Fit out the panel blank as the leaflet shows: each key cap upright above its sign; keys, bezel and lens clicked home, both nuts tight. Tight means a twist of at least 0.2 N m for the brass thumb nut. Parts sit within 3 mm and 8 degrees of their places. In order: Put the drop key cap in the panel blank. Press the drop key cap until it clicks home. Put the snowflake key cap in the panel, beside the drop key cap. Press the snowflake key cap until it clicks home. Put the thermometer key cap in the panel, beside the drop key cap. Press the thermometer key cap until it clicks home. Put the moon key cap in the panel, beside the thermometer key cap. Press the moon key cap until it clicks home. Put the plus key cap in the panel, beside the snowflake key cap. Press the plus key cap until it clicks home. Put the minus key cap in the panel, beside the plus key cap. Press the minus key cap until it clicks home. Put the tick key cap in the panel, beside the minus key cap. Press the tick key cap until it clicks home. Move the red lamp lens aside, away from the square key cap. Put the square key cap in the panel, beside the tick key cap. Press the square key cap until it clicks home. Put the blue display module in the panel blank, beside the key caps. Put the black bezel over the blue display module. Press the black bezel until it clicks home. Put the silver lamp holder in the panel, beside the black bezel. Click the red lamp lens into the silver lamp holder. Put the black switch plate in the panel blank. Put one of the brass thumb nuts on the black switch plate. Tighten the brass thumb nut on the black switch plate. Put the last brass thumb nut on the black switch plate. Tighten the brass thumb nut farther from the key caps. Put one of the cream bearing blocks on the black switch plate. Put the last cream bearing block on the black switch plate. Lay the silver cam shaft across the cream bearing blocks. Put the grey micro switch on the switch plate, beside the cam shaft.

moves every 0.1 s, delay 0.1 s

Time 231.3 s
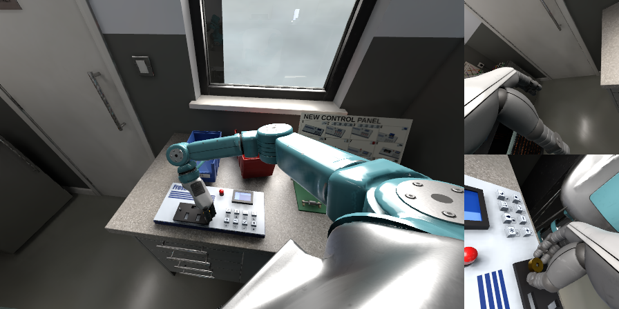C541 R477627320499600500551500414026t515526624i524568625m506567625e529564334 L377552260500600500558500419096t515512623i521394624m504394625e373547184 E463541

hold
R500500499500493500500t500504500i500496500m500496500
R500500500500486500500
R500500500500487500500t500504500i500496500
R500500500500495500500t500501500i500499500m500501500
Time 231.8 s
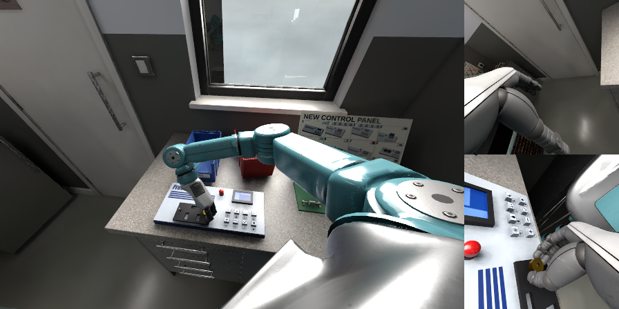C541 R477627320499600500563500422020t515529624i524565625m506564625e526564334 L377552260500600500558500419096t515512623i521394624m504394625e373547184 E463541

R500500500500514500500t501505499i500498500m500499500e508498503
R500500500500534500500t501510497i499496499m500497499
R500500500500549500500t501508498m500497499
R501501500500556500500t502508498
R501500500500559500500t503509497i499496498m500498499e553501504
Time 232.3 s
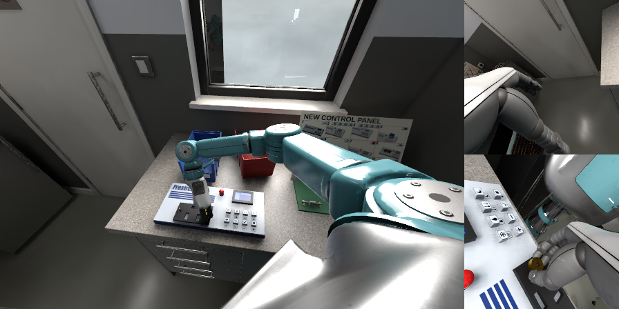C541 R477627320500600501515501401017t514531624i524564625m506563624e535564335 L377552260500600500558500419096t515512623i521394624m504394625e373547184 E463541

R501500500500559500500t503510497i499495498m500497499
R501500500499560500500
R501500499499559501500t503511497i500494499m500496499
R501500499500553501500
R501500499500547501500
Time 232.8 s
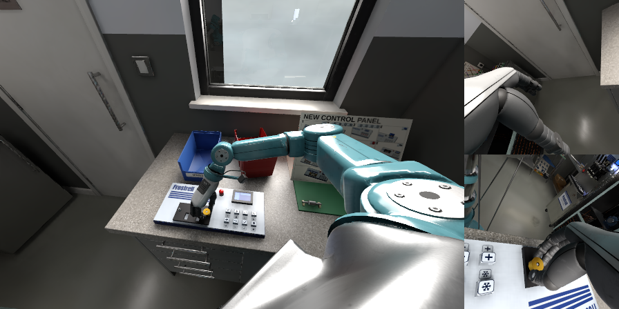C541 R477627321501600501421501439016t514532623i524564625m506562624e561564334 L377552260500600500558500419096t515512623i521394624m504394625e373547184 E463541

R500500498499545501500e524509490
R500500497499545501500e519527483
R499500498500546501500e513541477
R499499499500533501500
R499499499500515501500e502516491
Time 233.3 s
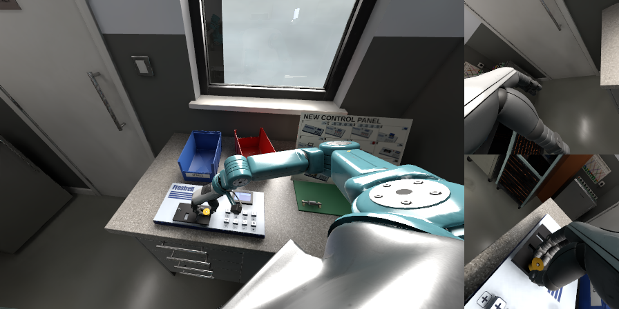C541 R477627320501600500401501515016t513531624i524563625m506562624e572573327 L377552260500600500558500419096t515512623i521394624m504394625e373547184 E463541

hold
hold
hold
R499500499501519500500t503507498i499497499m500498499
R499500499501533500500t500501500i500499500m500499500
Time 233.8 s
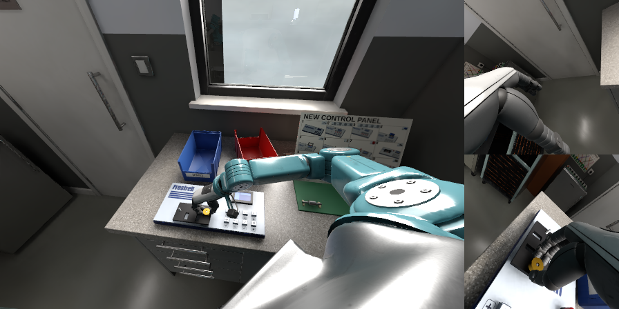C541 R477627321501600500405501531016t514531624i524563625m506562624e572578324 L377552260500600500558500419096t515512623i521394624m504394625e373547184 E463541

R499500499500512500500t500499500i500501500m500501500
R499500499500479500500t500499500i500502500m500502500
R500500499500460500500t501498500i500503500m500503500
R500500500500455500500e500472515
R500500501500454500500i500502500m500502500
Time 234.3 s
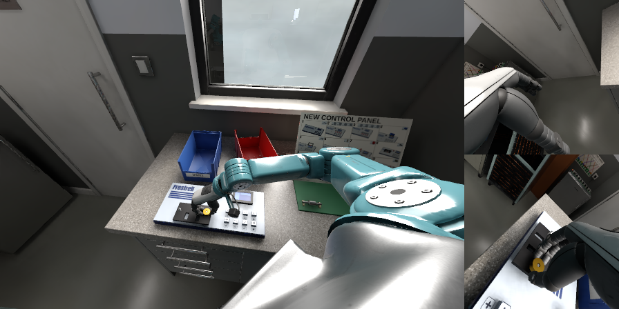C541 R477627320501600500400501500022t513528624i524566625m506565625e572573327 L377552260500600500558500419096t515512623i521394624m504394625e373547184 E463541

R500500502500454500500
R499499500499452500500
R499499500499449500500t501499500m500501500
R499500499499445500500t501498500
R499500499500444500500i500501500m500501500
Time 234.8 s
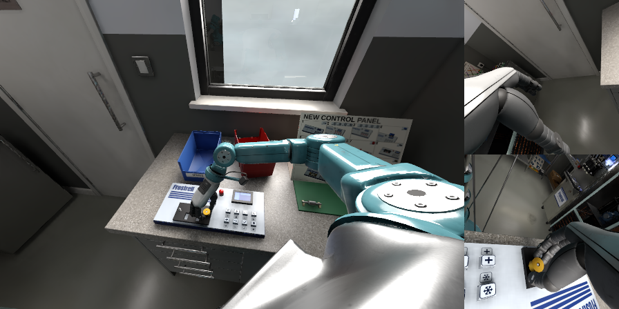C541 R477627321500600501438500421024t514527624i524567625m506567625e559570332 L377553260500600500558500419096t515512623i521394624m504394625e373547184 E463541

R499499499500450500500m500501501
R500499499500471500500t501499501
R501500500500490499500
hold
hold
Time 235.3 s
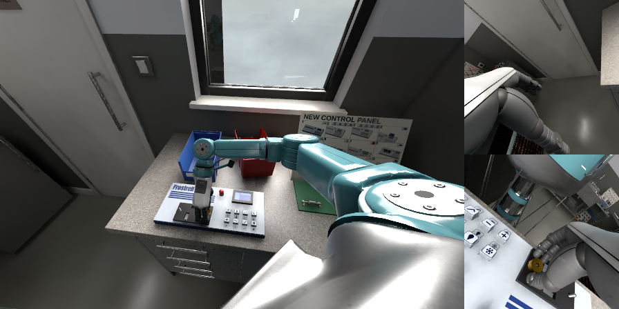C541 R477627321500600500480500402027t515526625i524568625m506568625e547571334 L377553260500600500558500419096t515512623i521394624m504394625e373547184 E463541

Rt500502500i500499500m500498500
R499500499500501500500t500507500i500495500m500495500
R500500499500502500500m500495500
R500500500500502500500t500506500i500495500m500495500
Rt500500499i500495500m500494500
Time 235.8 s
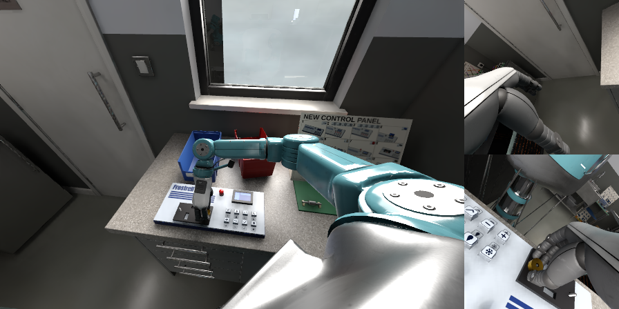C541 R477627320500600500478500402019t515530625i524564626m506563626e547571333 L377553260500600500558500419096t515512623i521394624m504394625e373547184 E463541

R500501500500499500500i499500500m500494500
Rt502516495i498494498m500494497
R501501501500503500500t503530489i497488495m499490494
R501500501500517500500t504535487i498485495m499488493
R500500500500531500500t503527490i498488496m499490495
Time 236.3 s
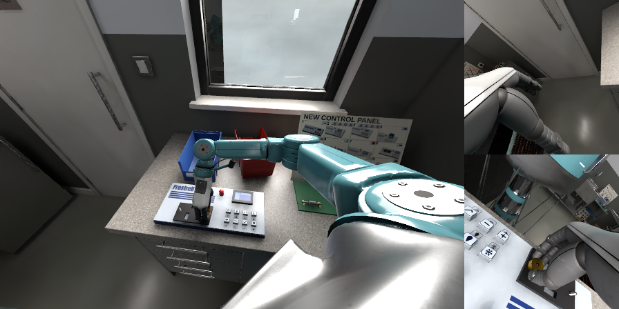C541 R477627320500600500474500403015t514532624i523563625m506560625e548571333 L377553260500600500558500419096t515512623i521394624m504394625e373547184 E463541

R500500499500541500500i498487496e536497498
R500500499500543500500t505527489i498486495m500488494
R500500499500528501500t505526490i498487496m500489495
R500499499499511501500t506529488i498486495m500488494
Rt508532486i497485494m499486493
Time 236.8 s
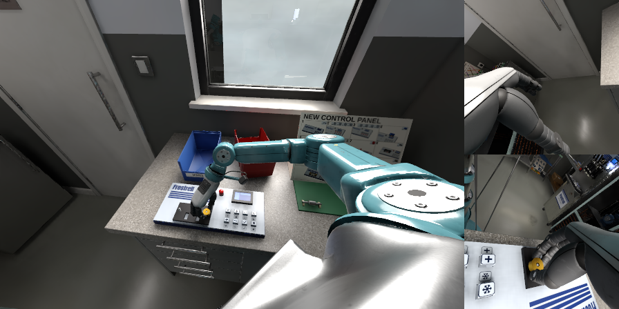C541 R477627321500600501424500435014t512532624i524562625m506561625e563570332 L377552260500600500558500419096t515512623i521394624m504394625e373547184 E463541

Rt508529488i497487495m499487494
Rt508532486i497485495m499485493
R499500499500508500500t509535484i497483494m499484492
R499500499500523499500
R500500499500537499500
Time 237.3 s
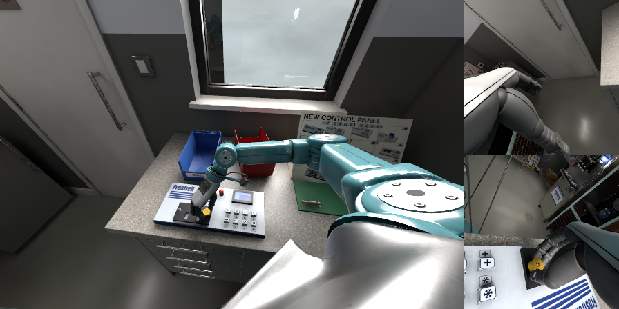C541 R477627321500600500415500447013t512532624i525561625m506560625e566570331 L377552260500600500558500419096t515512623i521394624m504394625e373547184 E463541

R500500498500545500500t510535483e523514486
R500499499500539501500e517521483
R500499500500522501500
hold
Rt513535483
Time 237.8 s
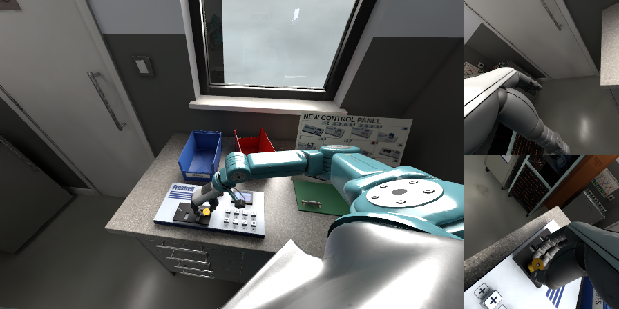C541 R477627320500600500400500495013t510533624i526561625m506561625e573575326 L377552260500600500558500419096t515512623i521394624m504394625e373547184 E463541

hold
R499499499501501500500t514535483i495484493m499483491
R499500499500510500500
R500500499500521499500
R500500499500526499500t515536483
R500499500500527500500
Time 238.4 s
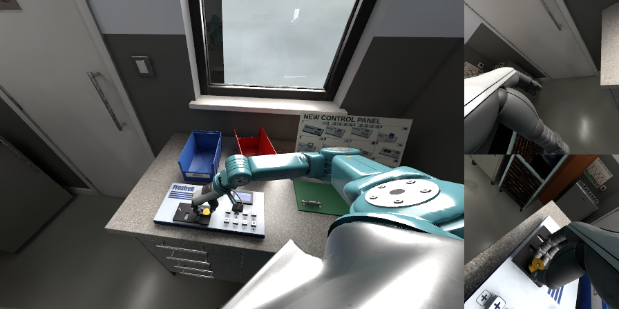C541 R477627320501600500401501515013t510533624i524561625m507561625e573578324 L377552260500600500558500419096t515512623i521394624m504394625e373547184 E463541

R500499500500519501500
Rt516535483
hold
hold
R499499500501499499500t510521493i498491497m499490496
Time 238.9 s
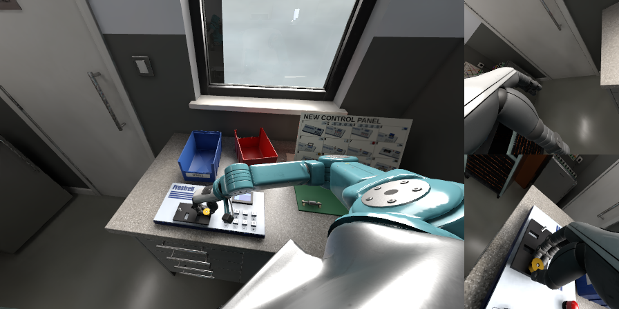C541 R477627320500600500406500535013t510533624i524561625m507562625e573581322 L377552260500600500558500419096t515512623i521394624m504394625e373547184 E463541

R499500500500497499500t501502500i500499500m500499500
R500499500500496500500t500499500i500501500m500501500
R500499500500496500500t500499500i500502500m500502500
R500500500500496500500t501499500i500502500m500502500
R500499500500497500500t501498500i500503500m500502500
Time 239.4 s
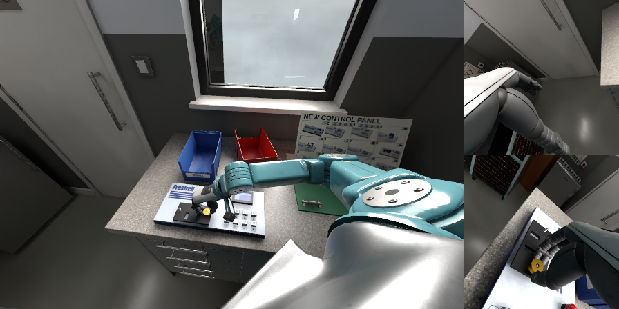C541 R477627320500600500404500529018t509530624i524563625m507563626e573580323 L377552260500600500558500419096t515512623i521394624m504394625e373547184 E463541

R500492500500498500500t503492500i500508500m500507500
R503486500t505490500i500508500m500507500
R515482502500501499500t505494500i500505500
R530483504500502498500t503498500m499502500
R545488508499503497500
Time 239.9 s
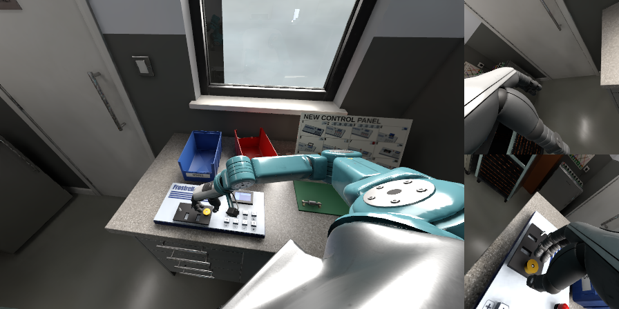C541 R481621321501600500404501527035t514521624i524571625m507571626e579573324 L377553260500600500558500419096t515512623i521394624m504394625e373547184 E463541

R556494511498503495500t501501500
R562498515497504493500
R563500516497504492500
R563500516497505492500
R564500516497505493500
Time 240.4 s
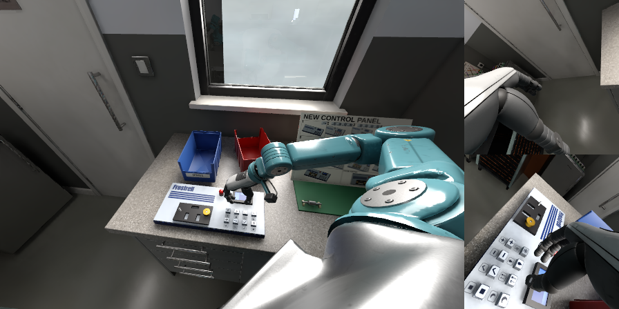C541 R512618327511599496406512533034t515522624i524571625m506571626e602547315 L377553260500600500558500419096t515512623i521394624m504394625e373547184 E463541

R565500515497505493500
R565500514498506494500e514448473
R565501512498506495500e510454473
R566500511498506496500e505459474
R567500507499506497500e503465474
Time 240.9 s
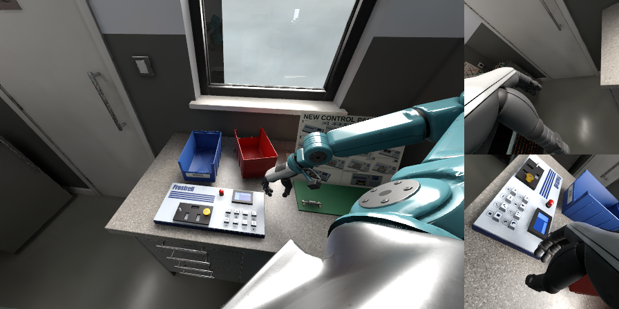C541 R547618333520597490412523541034t515522624i524571625m506571626e609520300 L377553260500600500558500419096t515512623i521394624m504394625e373548184 E463541

R567500504500507499500e507477470
R567499502501507500500e515492462
R568499498501506502500
R568500494502505503500
R567501491503505504500
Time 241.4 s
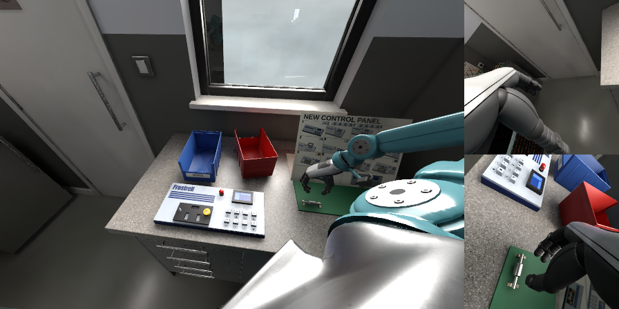C541 R583618333518598488418521552034t515522624i524571625m506571626e616517278 L377553260500600500558500419096t515512623i521394624m504394625e373547184 E463541

R567501489504506505500
R567500488504505506500
R566500487505505507500
R565501488505505506500
R563504489504504505500
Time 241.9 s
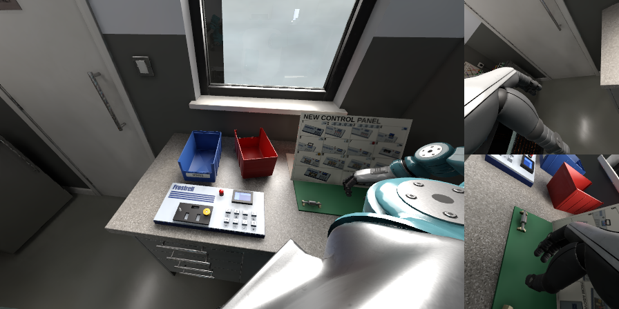C541 R618618326506600495422507562034t515522624i524571625m506571626e621533258 L377553260500600500558500419096t515512623i521394624m504394625e373547184 E463541

R559507492503503504500
R546512496502503502500
R531516499501502500500
R516511500e499517507
R506504500e499508501
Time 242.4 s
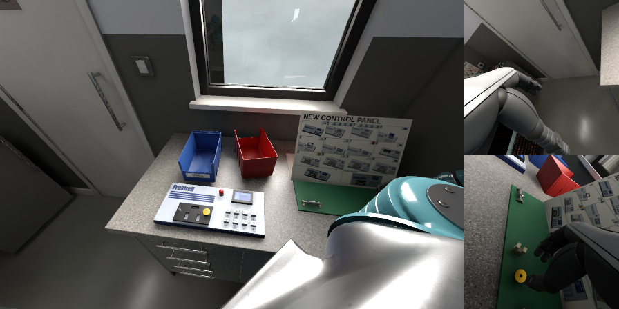C541 R642624323499600500425499566034t515522624i524571625m506571626e621547262 L377552260500600500558500419096t515512623i521394624m504394625e373547184 E463541

hold
R500500500
hold
hold
R498505498
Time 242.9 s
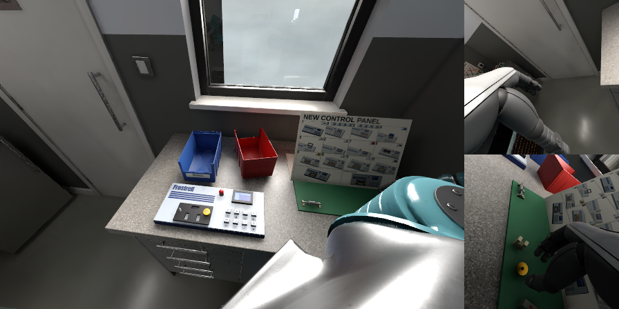C541 R642624323500600500425500566034t515522624i524571625m506571626e621548262 L377553260500600500558500419096t515512623i521394624m504394625e373547184 E463541

R496510496
R497514496
R498515498
R499515499
R500513500
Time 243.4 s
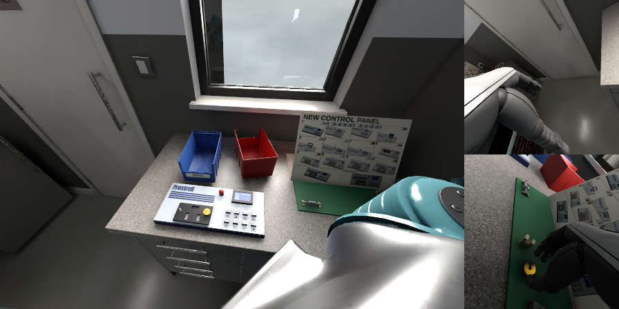C541 R641630322500600500425500566034t515522624i524571625m506571626e621551261 L377553260500600500558500419096t515512623i521394624m504394625e373547184 E463541

R500510500e499511502
R500507500e498510499
hold
hold
hold
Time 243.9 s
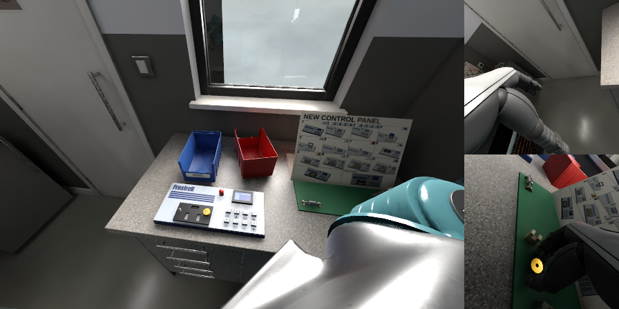C541 R641634322500600500425500566034t515522624i524571625m506571626e620555261 L377553260500600500558500419096t515512623i521394624m504394625e373547184 E463541

hold
Rt500503500i500498500m500497500
Rt500505500i500495500m500494500
Rt500505500
Rt500505500i500495500m500494500
Rt500504500i500495500m500494500
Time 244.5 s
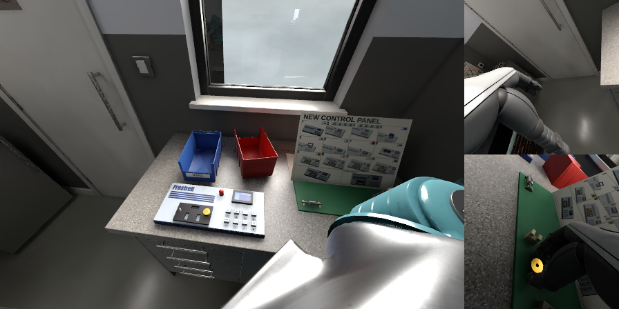C541 R641634322500600500425500566024t515527624i524567625m506566626e620555261 L377553260500600500558500419096t515512623i521394624m504394625e373547184 E463541

Rt500504500i500495500m500494500
Rt500501500i500495500m500494500
R500499500t500502499i499499500m500498499
R500493499t501508498i499498499m500497498
R499484500t501514496i499496498m500496497
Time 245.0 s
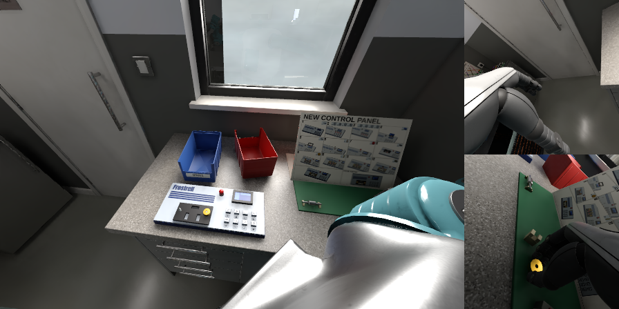C541 R641633321500600500425500566018t515528624i524563626m506561626e620554261 L377553260500600500558500419096t515512623i521394624m504394625e373547184 E463541

R495473500500498500500t501514496i499495498m500495497
R487466500500495500500i499493498m500493497
R467470499500490500500
R448479499500485501500
R437489500500481501500e500483493
